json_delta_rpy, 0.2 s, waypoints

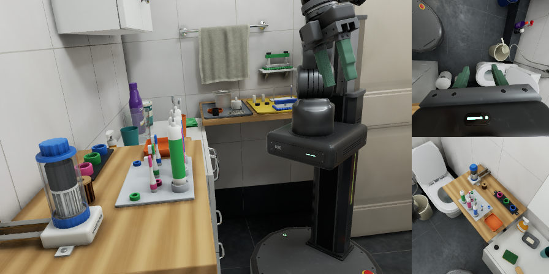R 458 258 217, 5 34 -94, 44 84 32, 52. Camera 1050 515 313, -64 -70 -32, -72 69 -7

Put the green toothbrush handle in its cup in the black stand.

{"arm": {"position": {"x": 25.2, "y": -17.1, "z": -5.0}, "rotation": {"roll": 10.1, "pitch": 2.2, "yaw": -14.8}}}
